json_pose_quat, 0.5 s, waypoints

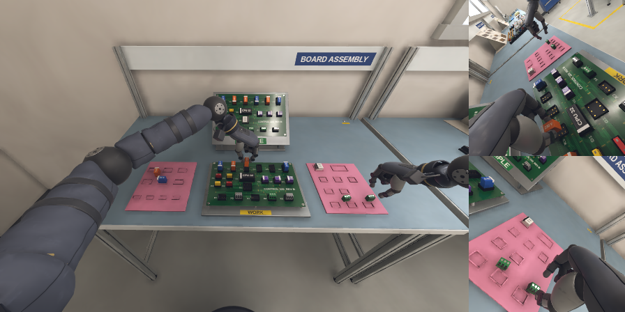R 530 -403 62, 0 0 -100, 97 25 0, 13, tips 15 27 124, 15 67 126, 6 44 74, -10 40 66, -21 39 59. L 597 26 77, 0 0 -100, -12 99 0, 3, tips 15 -34 124, 17 -59 125, 7 -45 63, -10 -42 56, -22 -42 51. Base. Camera 133 10 516, 73 10 -67, 13 -99 0
{"right": {"position": [0.530, -0.403, 0.062], "rotation": [0.001, -0.614, -0.789, -0.002], "gripper": 0.013, "thumb": [0.015, 0.027, 0.124], "index": [0.015, 0.067, 0.126], "middle": [0.006, 0.044, 0.074], "ring": [-0.010, 0.040, 0.066], "little": [-0.021, 0.039, 0.059]}, "left": {"position": [0.597, 0.026, 0.077], "rotation": [0.002, 0.060, -0.998, -0.001], "gripper": 0.003, "thumb": [0.015, -0.034, 0.124], "index": [0.017, -0.059, 0.125], "middle": [0.007, -0.045, 0.063], "ring": [-0.010, -0.042, 0.056], "little": [-0.022, -0.042, 0.051]}, "base": [0.000, 0.000, 0.000]}

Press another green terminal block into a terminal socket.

{"right": {"position": [0.531, -0.405, 0.057], "rotation": [0.000, -0.614, -0.789, -0.002], "thumb": [0.016, 0.027, 0.124], "index": [0.015, 0.066, 0.126], "ring": [-0.010, 0.040, 0.065], "little": [-0.021, 0.039, 0.060]}, "left": {"position": [0.598, 0.024, 0.073], "rotation": [0.002, 0.058, -0.998, 0.001], "gripper": 0.000, "thumb": [0.017, -0.045, 0.120], "index": [0.018, -0.049, 0.121], "middle": [0.007, -0.044, 0.063], "ring": [-0.010, -0.043, 0.056], "little": [-0.021, -0.041, 0.051]}}
